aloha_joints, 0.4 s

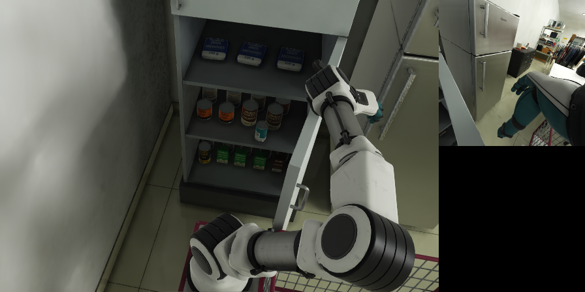R joints 40 -40 -53 127 103 -62 -77, 1 -460 1183, 1 -36 -93, -94 -32 12, 85, tips 15 -3 124, 21 97 126, 4 97 126, -13 98 122. Camera 223 334 1880, 10 -66 -75, -98 -18 3
[0.694, -0.705, -0.918, 2.216, 1.791, -1.086, -1.345, 0.89, 0.015, -0.003, 0.124, 0.021, 0.097, 0.126, 0.004, 0.097, 0.126, -0.013, 0.098, 0.122]

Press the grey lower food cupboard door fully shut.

[0.593, -0.734, -1.058, 2.208, 1.846, -1.035, -1.465, 0.89, 0.015, -0.004, 0.125, 0.021, 0.097, 0.126, 0.004, 0.097, 0.126, -0.013, 0.098, 0.122]
